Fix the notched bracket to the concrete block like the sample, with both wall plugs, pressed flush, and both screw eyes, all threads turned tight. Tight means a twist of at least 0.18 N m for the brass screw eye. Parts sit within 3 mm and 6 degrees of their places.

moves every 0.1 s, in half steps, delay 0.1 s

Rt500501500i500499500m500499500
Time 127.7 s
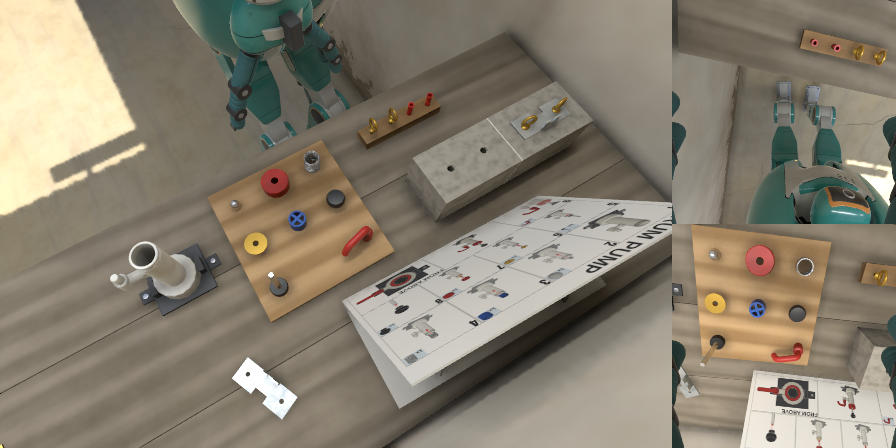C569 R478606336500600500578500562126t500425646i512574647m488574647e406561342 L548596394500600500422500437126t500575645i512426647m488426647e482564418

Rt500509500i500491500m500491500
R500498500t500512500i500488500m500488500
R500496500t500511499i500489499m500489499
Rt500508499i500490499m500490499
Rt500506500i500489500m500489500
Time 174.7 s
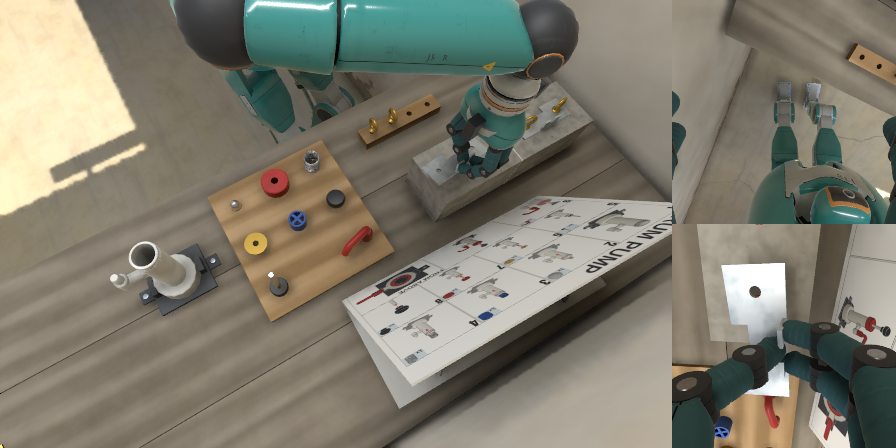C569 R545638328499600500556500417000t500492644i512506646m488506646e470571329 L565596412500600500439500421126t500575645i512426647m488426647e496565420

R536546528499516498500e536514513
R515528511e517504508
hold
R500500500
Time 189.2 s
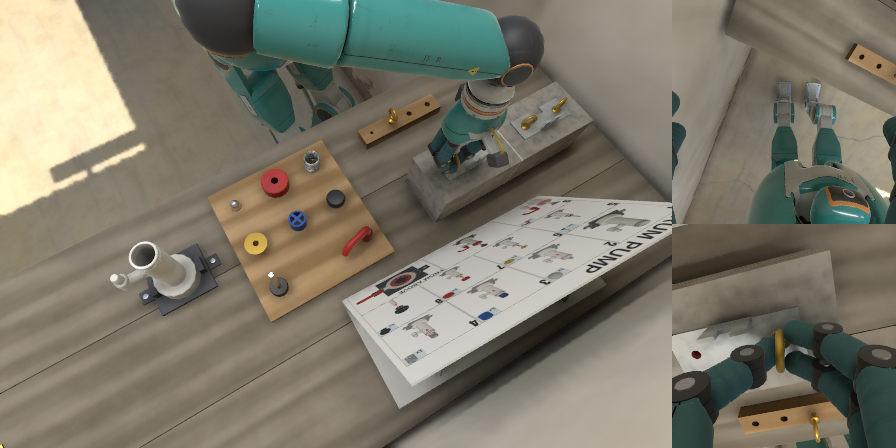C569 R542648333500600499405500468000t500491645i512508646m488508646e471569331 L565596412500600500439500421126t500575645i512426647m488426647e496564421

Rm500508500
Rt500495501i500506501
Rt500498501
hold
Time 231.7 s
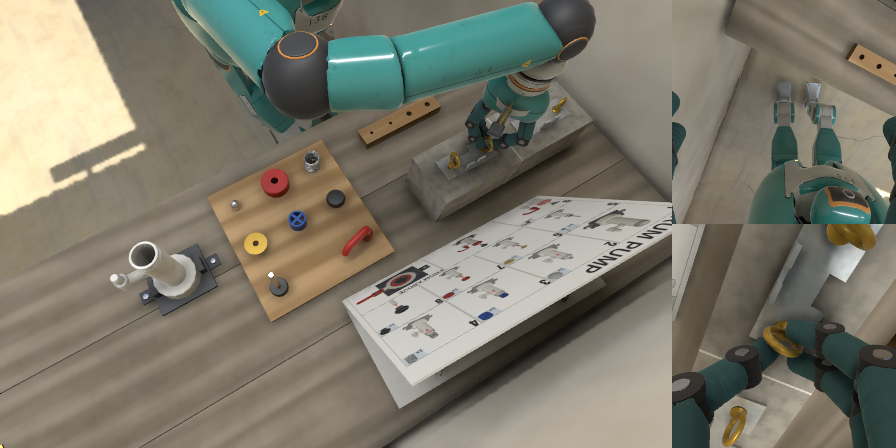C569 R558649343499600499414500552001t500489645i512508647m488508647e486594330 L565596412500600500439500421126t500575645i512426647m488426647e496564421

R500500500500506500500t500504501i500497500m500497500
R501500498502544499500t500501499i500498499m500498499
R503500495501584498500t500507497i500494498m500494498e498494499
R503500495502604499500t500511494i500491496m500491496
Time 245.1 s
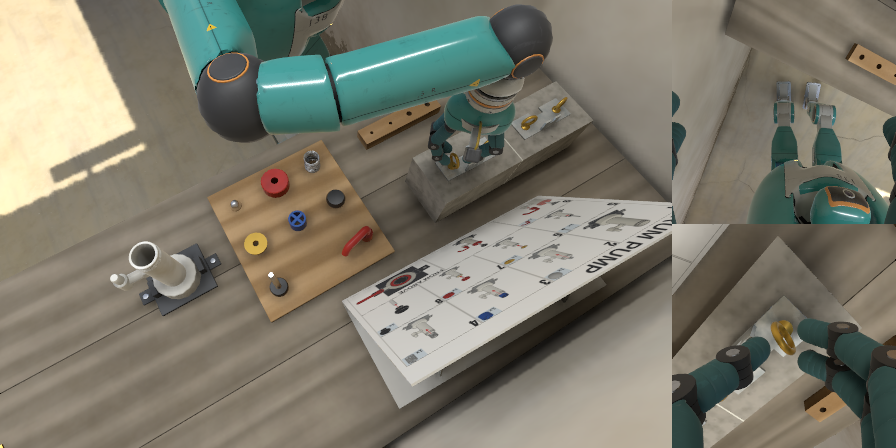C569 R542644333500600500401500516017t500482645i512517647m488516647e469592322 L565596412500600500439500421126t500575645i512426647m488426647e496564421

R500514500500476500500
R500506500500492500500
hold
hold
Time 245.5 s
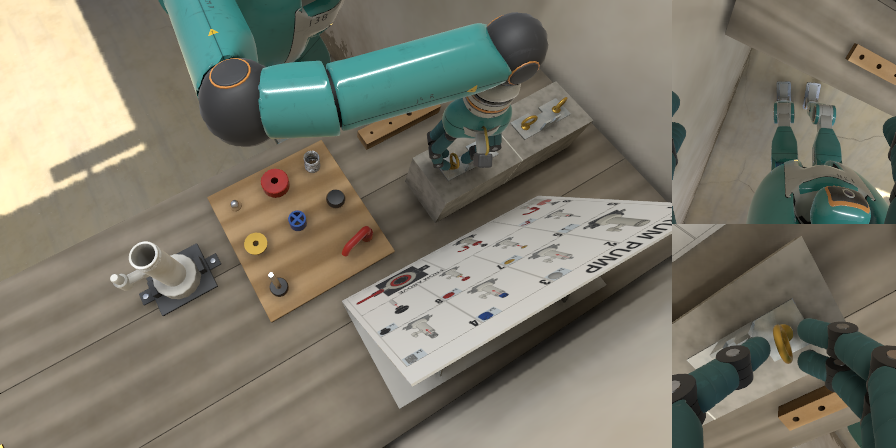C569 R542646333500600500400500499017t500482645i512517647m488516647e469594322 L565596412500600500439500421126t500575645i512426647m488426647e496564421

hold
hold
hold
R500502500
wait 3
Rt500509500i500492500m500490498
hold
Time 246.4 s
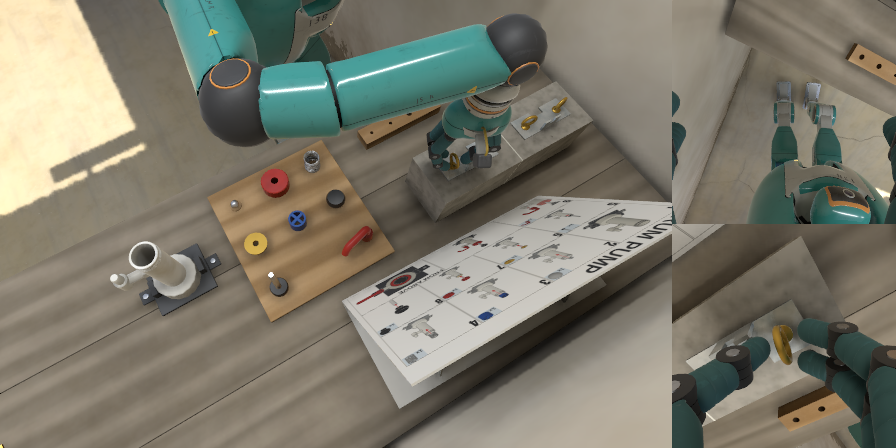C569 R542647333500600500400500500017t500483645i512517647m488516647e469594322 L565596412500600500439500421126t500575645i512426647m488426647e496564421

Rt500507500i500492500m500490498
Ri500496499m500490497
Rt500505499m500489497
Rt500507498m500488496
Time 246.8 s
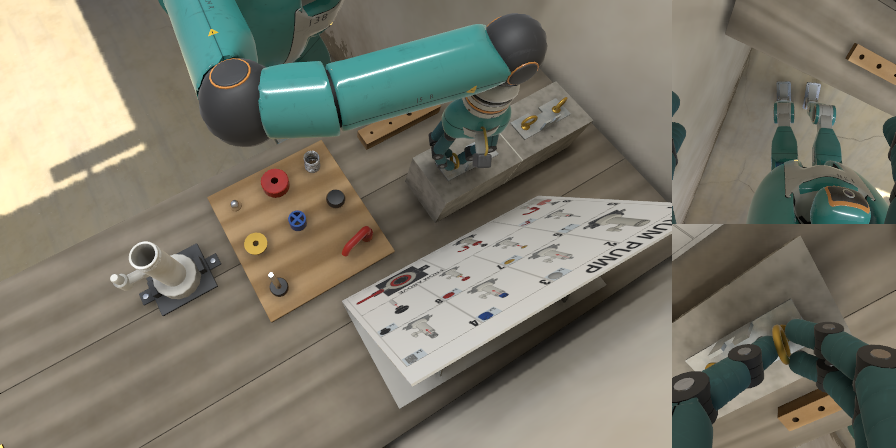C569 R542647333500600500400500500003t500489646i512509647m488510646e469594322 L565596412500600500439500421126t500575645i512426647m488426647e496564421

Rt500507497m500488495
Rt500507496m500486493
Rt500507496i500499500
hold
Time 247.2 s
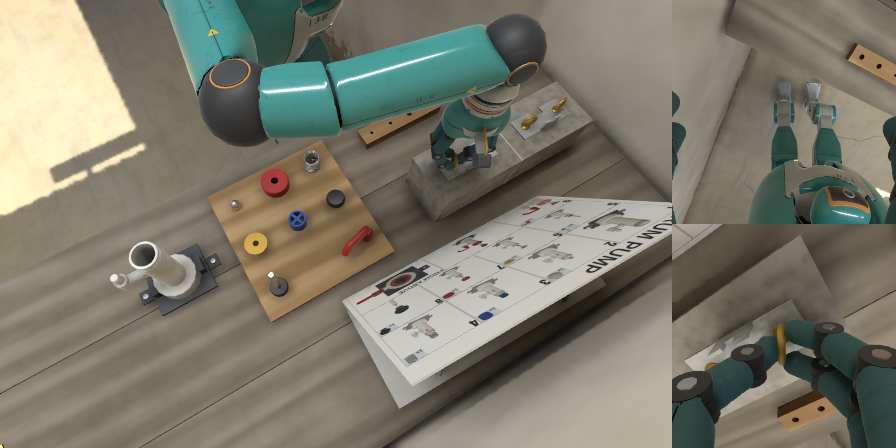C569 R542647333500600500400500500000t500491646i512509647m488506645e469594321 L565596412500600500439500421126t500575645i512426647m488426647e496564421

hold
R502498499498544501500
R502498499498586501500e499488502
R502498499500604500500
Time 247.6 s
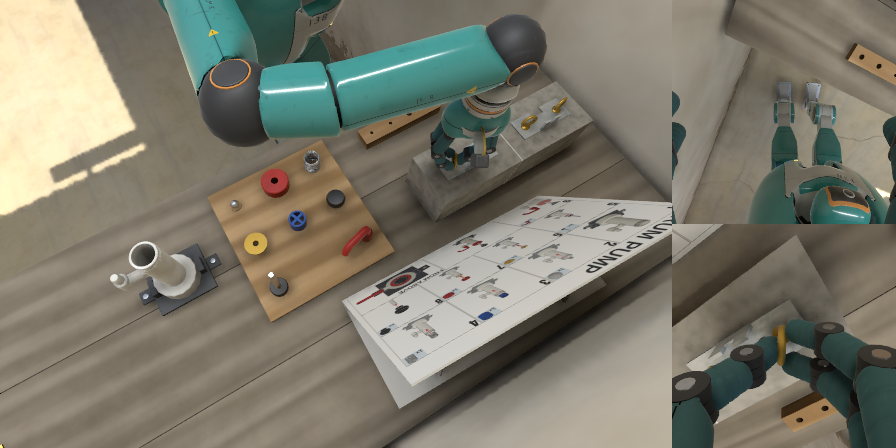C569 R542647333500600500401500512000t500491645i512509647m488505645e470594322 L565596412500600500439500421126t500575645i512426647m488426647e496564421

R502498499500606500500
R502498499500608500500
R501498498500606500500e501490502
R501498498500606500500
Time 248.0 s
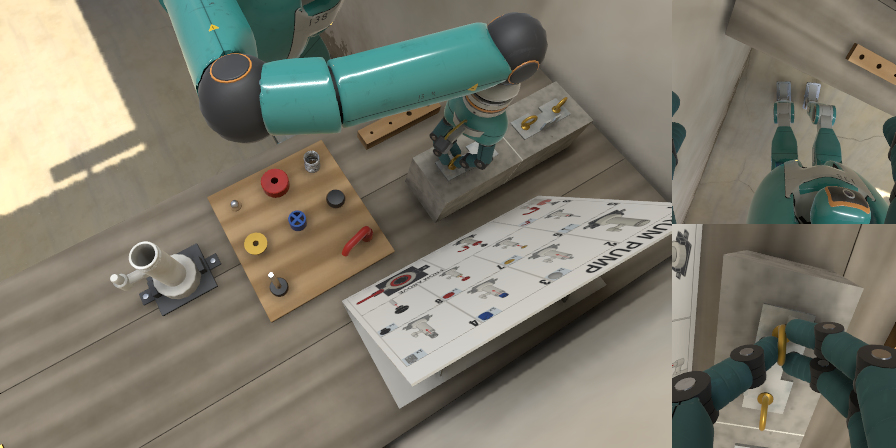C569 R542647333500600500436500577000t500491645i512509647m488505645e470592322 L565596412500600500439500421126t500575645i512426647m488426647e496564421

R499498498500608500500
R499498498500608500500e501490502
R499498498500606500500
R499498498500606500500
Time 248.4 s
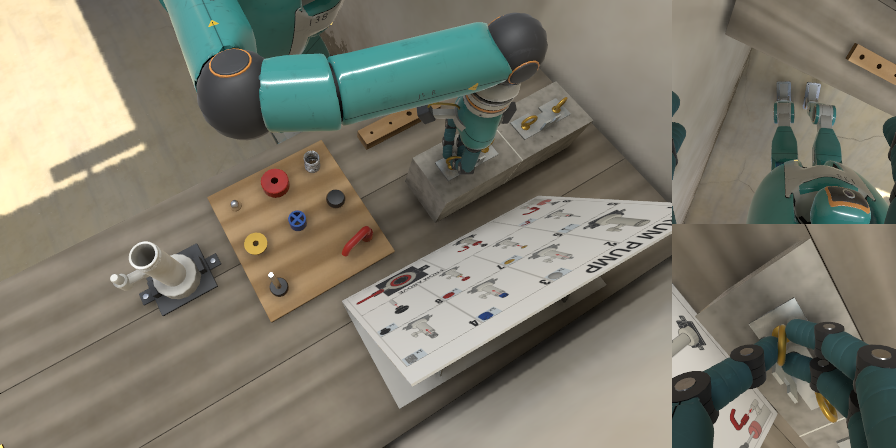C569 R543647334500600500509500600000t500491645i512509647m488505645e470591322 L565596412500600500439500421126t500575645i512426647m488426647e496564421

R499498498500606500500e501490502
R499498498500606500500
R499498498500606500500
R499498498500606500500e501486504
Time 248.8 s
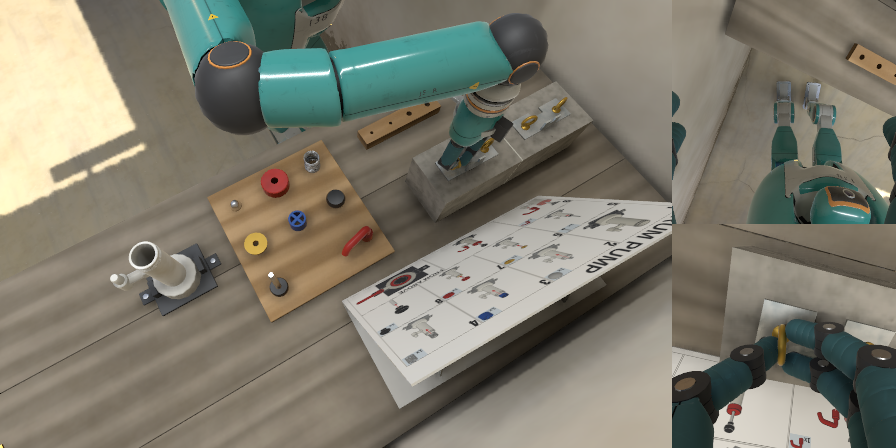C569 R543647333500600500576500565000t500491645i512509647m488505645e470589323 L565596412500600500439500421126t500575645i512426647m488426647e496564421

R499498498501606502500
R498498499500606500500
R498498499500606500500
R498498499500604500500e499488502
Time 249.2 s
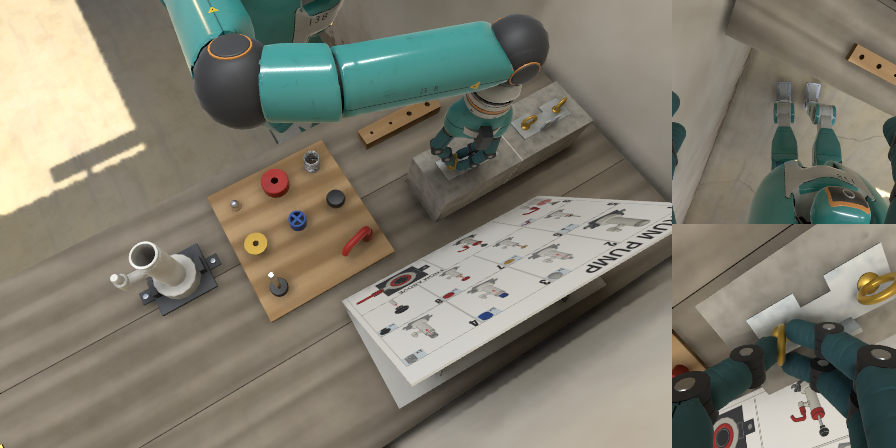C569 R543647333500600500600500491000t500491645i512509647m488505645e470587323 L565596412500600500439500421126t500575645i512426647m488426647e496564421

R498498501500604500500
R498498501500604500500
R498498501502606499500e501486504
R498498501502606499500
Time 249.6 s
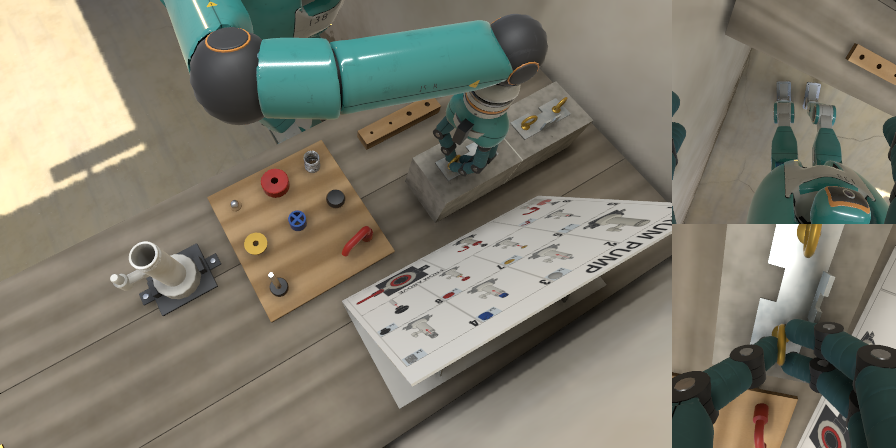C569 R543647333500600499565499424000t500491645i512509647m488505645e470586323 L565596412500600500439500421126t500575645i512426647m488426647e496564421

R498498501500604500500
R500498500500604500500
R500498500500604500500e501488504
R500498500500606500500
